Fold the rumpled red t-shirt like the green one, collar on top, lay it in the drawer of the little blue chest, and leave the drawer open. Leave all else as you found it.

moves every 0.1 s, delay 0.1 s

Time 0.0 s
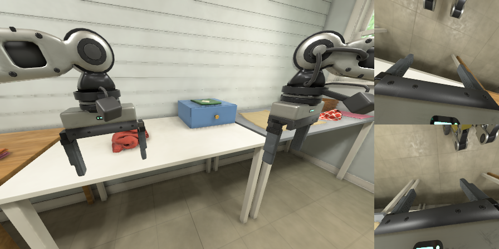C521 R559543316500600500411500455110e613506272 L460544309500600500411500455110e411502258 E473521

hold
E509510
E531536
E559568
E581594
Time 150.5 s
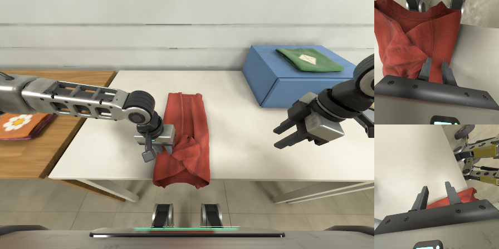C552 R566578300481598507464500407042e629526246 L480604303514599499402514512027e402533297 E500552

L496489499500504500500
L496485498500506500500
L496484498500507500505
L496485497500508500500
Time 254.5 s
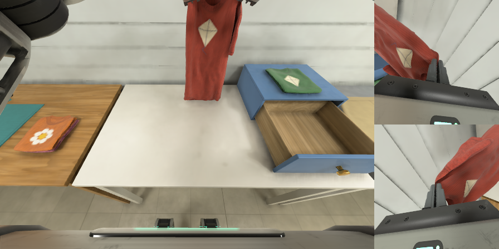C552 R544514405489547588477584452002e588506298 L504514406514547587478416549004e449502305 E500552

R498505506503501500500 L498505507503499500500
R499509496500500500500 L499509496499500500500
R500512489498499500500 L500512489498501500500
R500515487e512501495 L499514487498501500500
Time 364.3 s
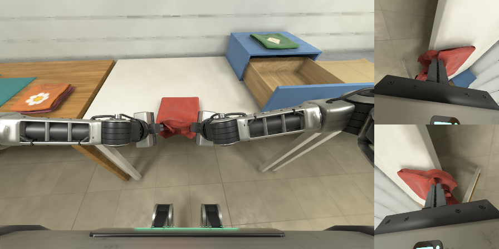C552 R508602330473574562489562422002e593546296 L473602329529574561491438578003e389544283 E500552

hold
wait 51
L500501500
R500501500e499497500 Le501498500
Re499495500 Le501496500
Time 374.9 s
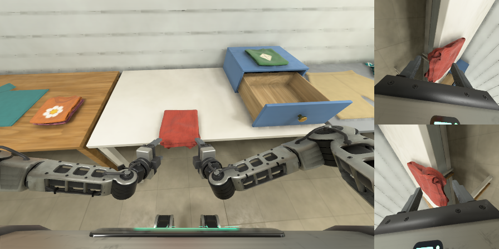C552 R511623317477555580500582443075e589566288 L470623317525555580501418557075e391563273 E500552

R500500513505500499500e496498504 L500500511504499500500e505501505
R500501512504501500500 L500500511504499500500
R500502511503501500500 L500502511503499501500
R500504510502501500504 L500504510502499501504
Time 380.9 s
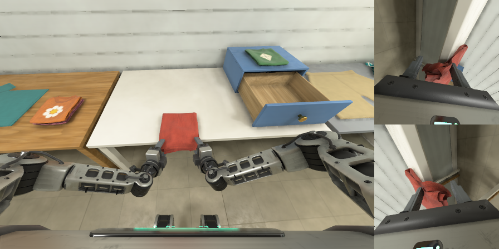C552 R511636328475546585502588453067e585571287 L471636326517545588498411546068e400573275 E500552

R500496503 L500496503
R500496503500500500492 L500497503500500500492
R499496503e499495504 L500496503
R500496502500500500492 L499496502500500500491
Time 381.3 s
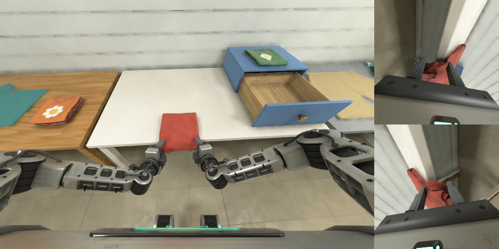C552 R511634329475546585503588453051e585570288 L471634327517545587498411546051e400572275 E500552

R500496502 L500496502
R500496501499500500490 L500497502499500500492
R500495502 L500496502
R500496501500500500493 L499496501500500500490
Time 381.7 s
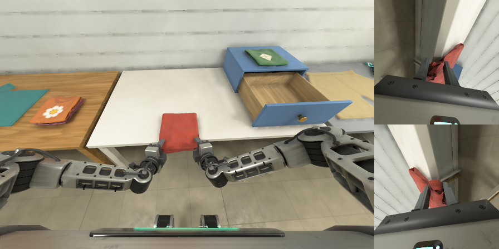C552 R511632330475546585502588453033e585568289 L471632327517546587498412547035e399572275 E500552

R500496501 L500495501
R500496501500500500490 L500496501500500500493
R500495502 L500495502
R500496501500500500493 L500496501499500500491
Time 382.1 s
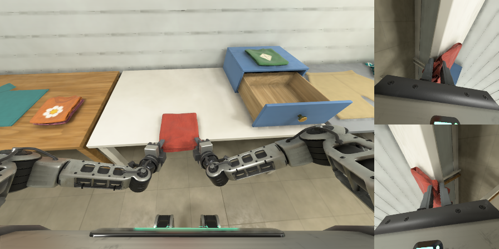C552 R511630331475546585502588453016e586567289 L471630328517545587498411546018e398571275 E500552

R500496501 L500496501
R500496501500500500495 L500497500500500501495
R500497501500500500495 L500497500500500500495
R500498500 L500498500500500500500
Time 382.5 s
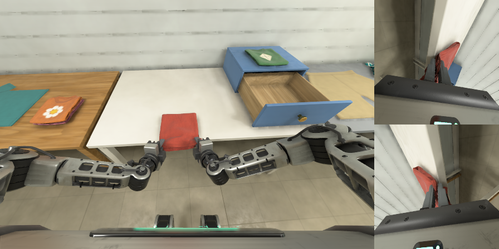C552 R511628331475546585502588453008e587566290 L471628328517546587498412547009e398570276 E500552

hold
L500500500
hold
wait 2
R500495501498500500500 L500495501498500500500
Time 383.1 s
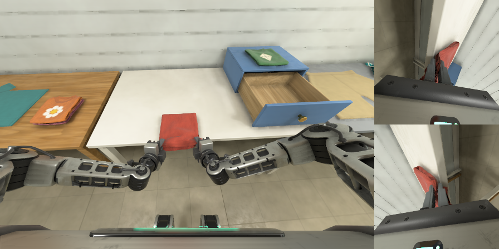C552 R511628331475546585502588453008e587566290 L471628328517546587498412547009e398570276 E500552

R500489502496500500500 L499489503496500500500
R500484504495500499500 L499484505495499500500e495487507
R500481505494500499500 L500481506494499499500e495484509
R500479506493500500500 L500479506493500499500
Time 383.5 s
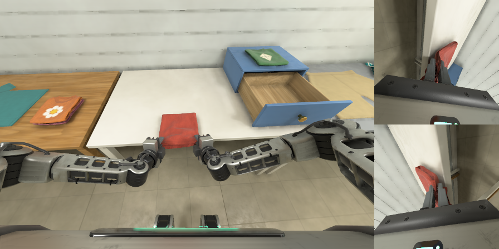C552 R511624332475550583503586449008e588563291 L471624329516550585498414551009e396566277 E500552

R500479506493499500500e505477509 L499479507493500500500
R500480506492499499500e504476509 L499479508493499500500
R500480508491500499500 L500479509492499500500
R500479510491501499500 L500479509491500500500
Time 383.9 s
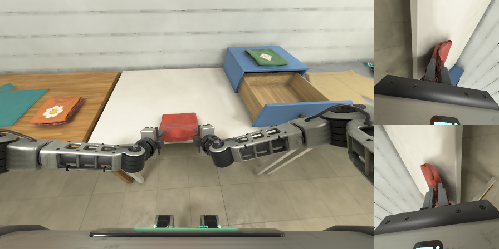C552 R511615334475559577504580440008e591553295 L471615332516559579497420560009e394559281 E500552

R499479510491501499500 L499479510491500500500
R499478510491501499500 L499479510490499500500
R500478510491500499500 L500479510490499500500
R500479510490500499500 L500478510490500500500
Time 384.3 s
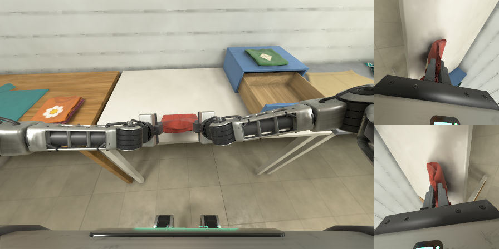C552 R511605339477569568504571429008e592544298 L471605337516569570496429570009e393551284 E500552

R500478510490501499500 L500478509490500500500
R500478509490501499500e496475505 L500478508490499500500
R500479508490500499500e497474504 L500479508490499500500
R500478507489500499500e497477504 L500478508489500500500
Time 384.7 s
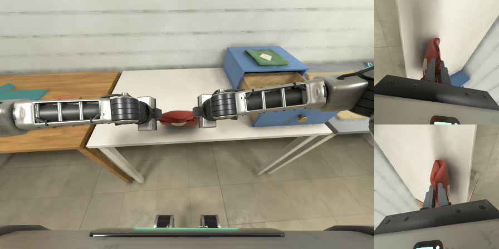C552 R511596343478579557504560420008e591533300 L471596341515579560496440580009e394543288 E500552

R500477507489501498500 L499478507489500500500
R500478506489501498500 L499478506489499500500e504482507
R500478506490500499500 L500478506490499500500e505483507
R500477505492500500500 L501476505492500500500e505485506
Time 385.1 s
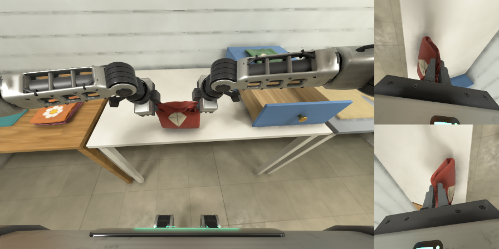C552 R511586346480587544505546411008e589524301 L470586344515587547495454588009e395535291 E500552

R500476504494500499500 L500476504493500500500e504485505
R500474501496500499500 L500474501
R501472499 L501472499
R502469498 L501470497
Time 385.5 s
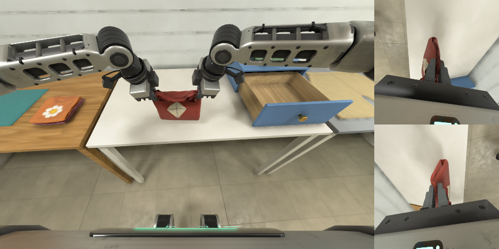C552 R510574348481591536506537407008e588518301 L471574345515591538495462592009e397528293 E500552

R502469497e503483496 L501469497
R501468497e501482496 L501468497499500500500
R501467497e500483496 L501467497
R501468496 L500468497
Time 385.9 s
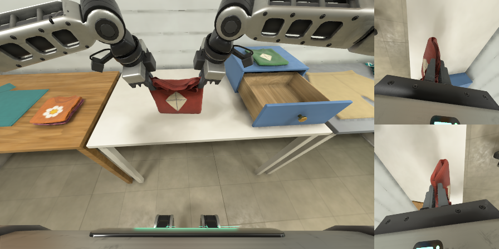C552 R511561346481591536506537407008e588512300 L471561344515591538495462592009e398522294 E500552

R501468496 L501468497
R501469497 L501469497
R501471497 L501471497
R501474497 L501474497
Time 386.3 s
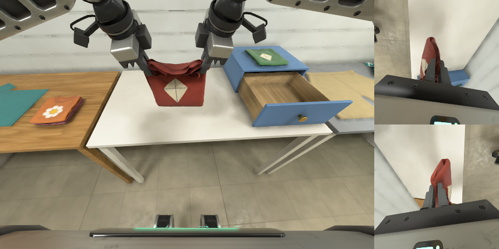C552 R511547345481591536506537407008e588506298 L472547343515591538495463593009e399516294 E500552

R500476497 L501476497
R500481498 L500480498
R501484499 L500484498
R501491499 L500491499
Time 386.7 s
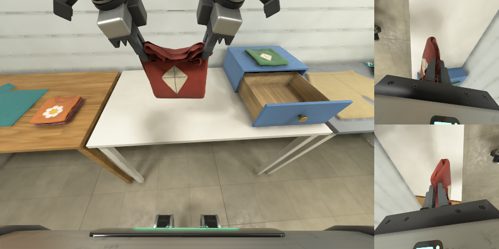C552 R512537344481591536506537407008e587502297 L472537342515591538495463593009e401511294 E500552

hold
hold
hold
hold
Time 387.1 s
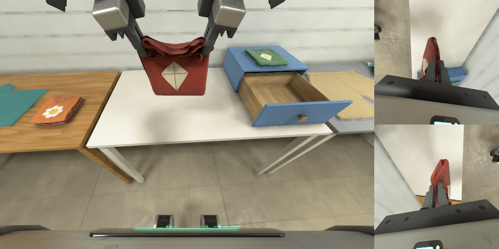C552 R512534343481591536506537407008e587501296 L472534341515591538495463593009e402510294 E500552

hold
hold
hold
hold
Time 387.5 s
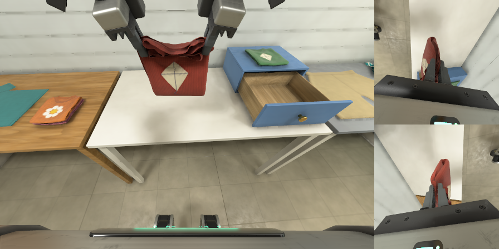C552 R512535343481591536506537407008e587501297 L472535341515591538495463593009e402510294 E500552

B501500499
B501500494
B500500486
R500500500 B500500476
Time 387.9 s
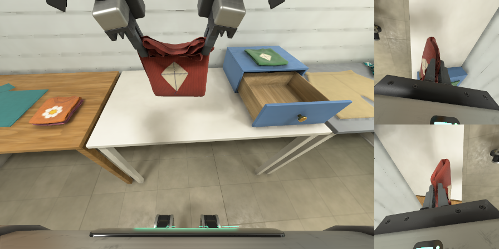C552 R512535343481591536506537407008e587501296 L472535341515591538495463593009e402510294 E500552

B500500466
R501500500 L501500500 B500500458
B500500450
R501500500500501500500 L501500500 B500500442
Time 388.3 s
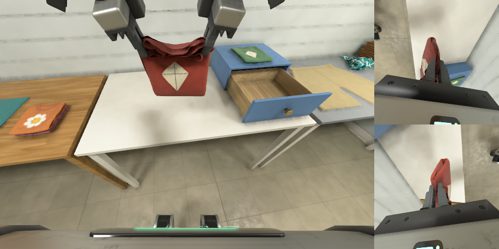C552 R512535343481591536506537407008e587501296 L472535341515591538495463593009e402510294 E500552

R501500500 B500500435
L501500500 B500500430
B500500426
B500500423
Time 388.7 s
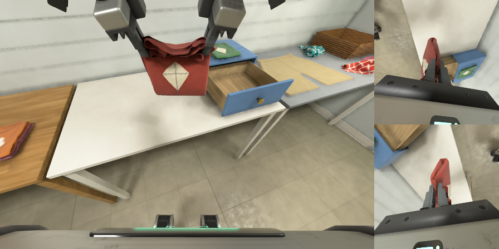C552 R512535344481591536505537407008e587501296 L472535341515591538495463593009e402510295 E500552

R501499500 B500500421
Re501496498 B500500420
B500500420
R500500499 B500500421
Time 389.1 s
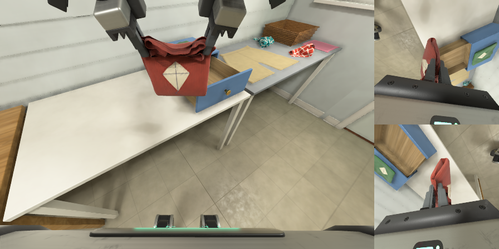C552 R512535344481591536505537407008e587500296 L472535341515592537495463593009e402510295 E500552

B500500424
B500500428
B500500433
B500500438
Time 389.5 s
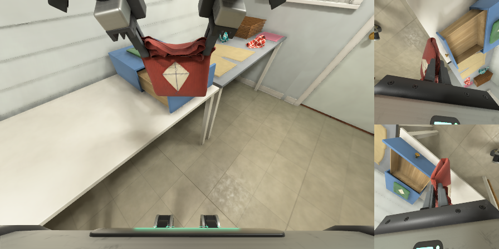C552 R512535343481591536505537407008e587500296 L472535341515592537495463593009e402510295 E500552

B500500445
B500500453
R499500500 B500500461
B500500470
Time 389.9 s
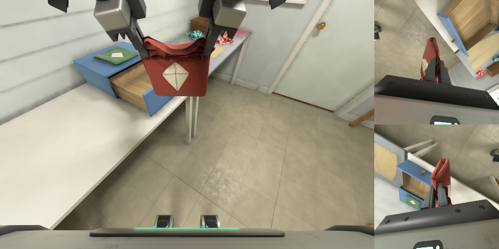C552 R512535343481591536505537407008e587500296 L472535341515592537495463593009e402510295 E500552

L499500500 B500500480
R499500500 B500500490
R498500500500500500500 L498500499 B502500497
B508500500
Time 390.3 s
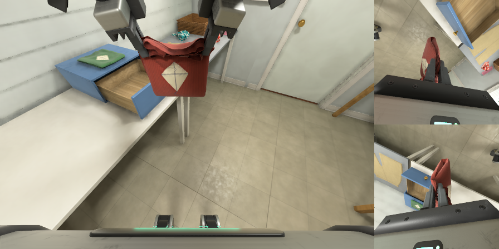C552 R512535343481591536505537407008e587500296 L472535341515591538495463593009e402510295 E500552

R500500501 B518500500
B528500500
L500501503 B537500500
B545500500
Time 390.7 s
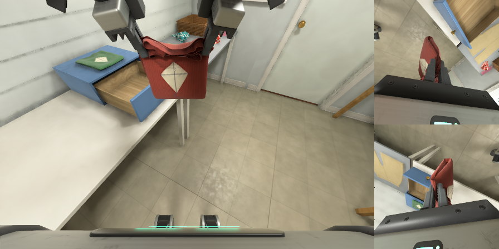C552 R512535344481591536505538407008e587500297 L472535341515591538495463593009e401511295 E500552

B552500499
B557500499
B562500499
L500500500 B566500500
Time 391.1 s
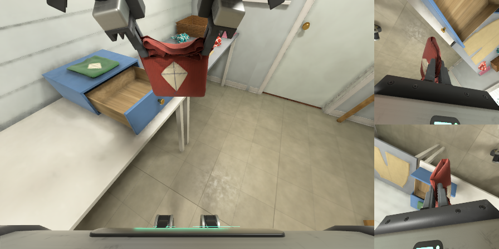C552 R512535344481591536505537407008e587500296 L472535341515591538495463593009e402511294 E500552

B568500500
B568500500
B568500499
B566500499
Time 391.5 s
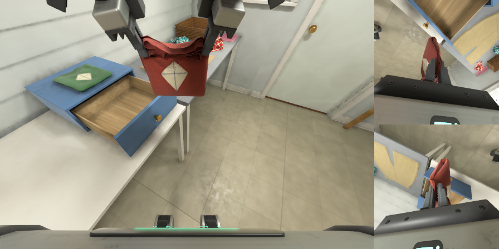C552 R512535344481591536505537407008e587500296 L472535341515591537495463593009e402510294 E500552

B563500500
B558500500
B553500500
B546500499
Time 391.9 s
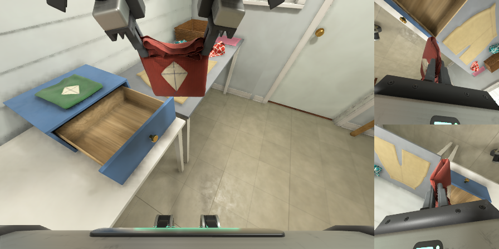C552 R512535343481591536505537407008e587500296 L472535341515592537495463593009e402510294 E500552

B538500499
B530500500
B521500500
B511500500
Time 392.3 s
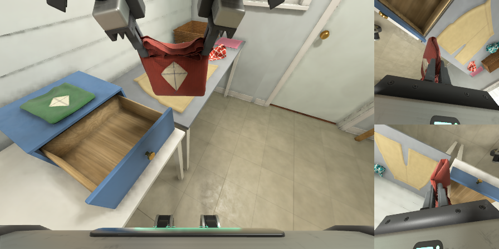C552 R512535343481591536505537407008e587500296 L472535341515592537495463593009e402510294 E500552

B503500502
B500500510
B499500521
B500500533
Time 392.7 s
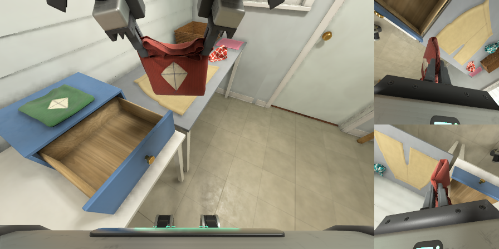C552 R512535344481591536505537407008e587500296 L472535341515591538495463593009e401511295 E500552

R499500500 L499500500 B500500544
B501500554
R499500500 L499500499 B501499562
L499500500 B500499568
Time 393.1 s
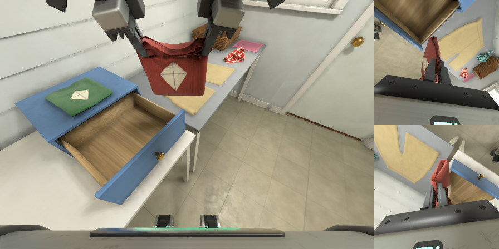C552 R512535343481591536505537407008e587500296 L472535341515591538495463593009e401510294 E500552

R499500500 L499500500 B500500573
B500501577
R499500500500499500500 B500500578
B500500576
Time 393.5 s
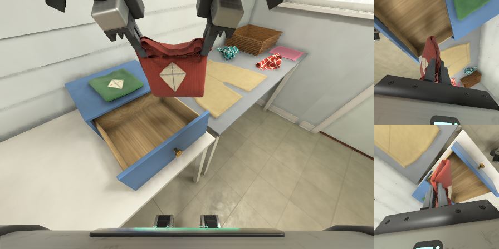C552 R511535344481591536505537407008e587500296 L471535341515591538495463593009e401511294 E500552

L501499499500499500500 B500500573
B500500569
B500500563
L500500500 B500500555
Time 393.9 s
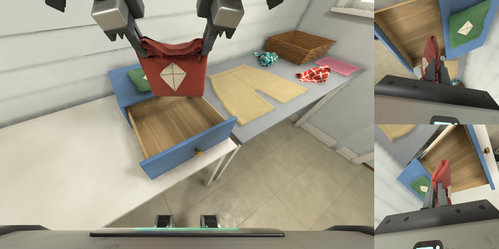C552 R511535344481591535506537407008e587500296 L471535341515591538495463593009e401510294 E500552

B500500546
R501499500 B500500536
L501500500 B500500524
R502500500 B500500512
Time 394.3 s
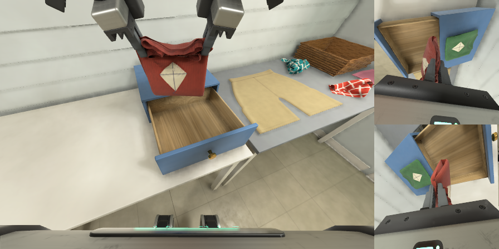C552 R511535344481591535506537407008e587500296 L471535341515591538495463593009e401511294 E500552

L502500501
hold
hold
hold
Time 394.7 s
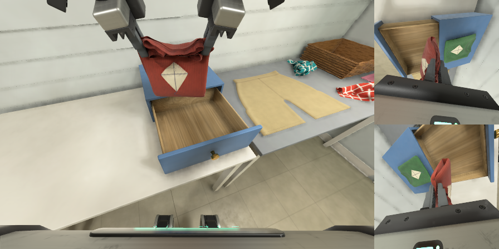C552 R512535344481591536506537407008e587500296 L472535341515591538495463593009e402510294 E500552

hold
hold
hold
hold
